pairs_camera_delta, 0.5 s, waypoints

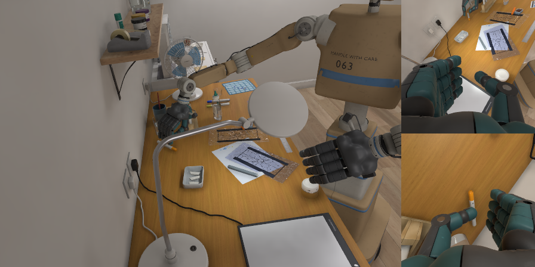R -126 14 1519, -21 93 28, -74 4 -68, 29, tips 0 7 168, 43 62 184, 14 62 184, -14 62 184, -43 62 184. L 363 96 938, -59 31 74, 74 -15 66, 30, tips 0 30 180, 43 -26 183, 14 -26 183, -14 -26 183, -43 -26 183. Camera 882, -11 -83 -54

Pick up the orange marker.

R: position x=+0 y=+49 z=+26 rotation rx=-0.2 ry=-0.6 rz=+0.0 grip=+1 thumb thumb_x=+0 thumb_y=+0 thumb_z=+0 index index_x=+0 index_y=+0 index_z=+0 middle middle_x=+0 middle_y=+0 middle_z=+0 ring ring_x=+0 ring_y=+0 ring_z=+0 little little_x=+0 little_y=+0 little_z=+0 | L: position x=+0 y=+0 z=+0 grip=+1 thumb thumb_x=+0 thumb_y=+1 thumb_z=+0 index index_x=+0 index_y=+0 index_z=+0 middle middle_x=+0 middle_y=+0 middle_z=+0 ring ring_x=+0 ring_y=-1 ring_z=+0 little little_x=+0 little_y=-1 little_z=+0
